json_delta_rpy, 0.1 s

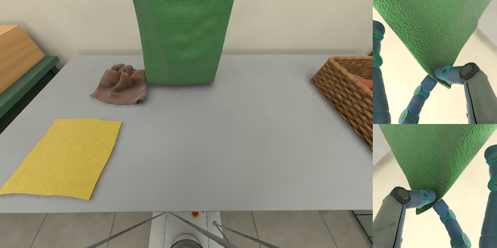R 622 -115 427, 74 15 -66, 65 13 75, 0, tips 0 -8 120, 75 0 122, 0 5 119, -76 0 121. L 615 125 426, 75 -9 -66, -65 9 -75, 0, tips 0 9 120, 76 0 122, 0 -5 119, -75 0 122. Base. Head 0 54. Camera 149 0 394, 58 0 -81, 0 -100 0

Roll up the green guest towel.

{"right": {"position": {"x": -7.8, "y": 0.3, "z": -9.8}, "rotation": {"roll": -0.1, "pitch": 0.9, "yaw": 0.0}}, "left": {"position": {"x": -7.6, "y": 0.3, "z": -10.0}, "rotation": {"roll": 0.2, "pitch": 0.7, "yaw": 0.0}}}
